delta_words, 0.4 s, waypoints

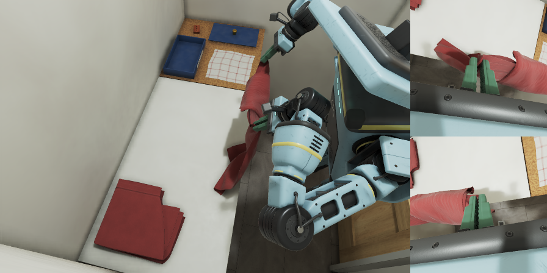R 237 689 786, -54 84 -5, 19 18 97, 3. L 175 689 465, -49 84 24, 19 -17 97, 8. Base. Camera 1059, 0 85 52, 100 0 0

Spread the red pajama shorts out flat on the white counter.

R right 4 down 2 near 1 tipright 1 close 2 L right 4 down 2 near 2 cw 1 tipright 1 close 2 B500500500
